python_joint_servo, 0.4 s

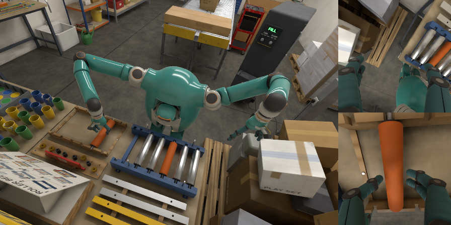R joints 72 100 -73 132 -89 71 -40, 325 -348 58, 0 0 -100, 0 -100 0, 50, tips 0 -34 145, 12 33 147, -12 33 147. L joints 63 133 -28 117 -47 99 -43, 253 418 337, 0 0 -100, 45 -89 0, 126, tips 0 75 145, 12 -74 147, -12 -74 147. Torso joints 468. Base. Camera 789 137 930, -67 -12 -73, -31 94 12
right.servo_j([1.265, 1.748, -1.266, 2.301, -1.558, 1.234, -0.698])
right.gripper.move(0.050)
right.move_thumb(0.000, -0.034, 0.145)
right.move_index(0.012, 0.033, 0.147)
right.move_middle(-0.012, 0.033, 0.147)
left.servo_j([1.096, 2.323, -0.494, 2.040, -0.819, 1.730, -0.754])
left.gripper.move(0.126)
left.move_thumb(0.000, 0.075, 0.145)
left.move_index(0.012, -0.074, 0.147)
left.move_middle(-0.012, -0.074, 0.147)
torso.move(0.468)
base.move(0.000, 0.000, 0.000)

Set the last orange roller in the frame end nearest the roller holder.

right.servo_j([1.233, 1.726, -1.283, 2.292, -1.602, 1.204, -0.685])
right.gripper.move(0.029)
right.move_thumb(0.000, -0.031, 0.145)
right.move_index(0.012, 0.025, 0.147)
right.move_middle(-0.012, 0.025, 0.147)
left.servo_j([1.095, 2.322, -0.491, 2.040, -0.819, 1.731, -0.752])
